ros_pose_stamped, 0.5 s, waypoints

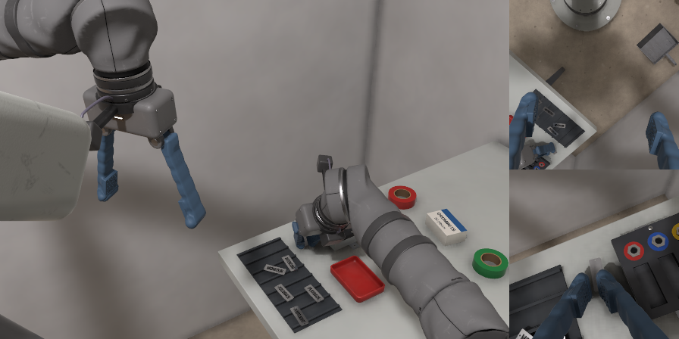R 686 67 18, 34 44 -83, 72 -69 -7, 7. L 386 155 294, 0 0 -100, -6 100 0, 124. Camera -6 -247 718, 70 43 -58, 49 -87 -5
right_pose: {position: {x: 0.6857, y: 0.0674, z: 0.0181}, orientation: {x: -0.884, y: -0.365, z: -0.254, w: 0.146}}
right_gripper: {position: 0.0074}
left_pose: {position: {x: 0.3857, y: 0.1549, z: 0.2936}, orientation: {x: 0.032, y: -0.999, z: 0.000, w: 0.000}}
left_gripper: {position: 0.1240}

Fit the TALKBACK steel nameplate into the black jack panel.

right_pose: {position: {x: 0.6906, y: 0.0713, z: 0.0171}, orientation: {x: -0.884, y: -0.365, z: -0.253, w: 0.146}}
right_gripper: {position: 0.0088}
left_pose: {position: {x: 0.3858, y: 0.1549, z: 0.2935}, orientation: {x: 0.032, y: -0.999, z: 0.001, w: 0.000}}
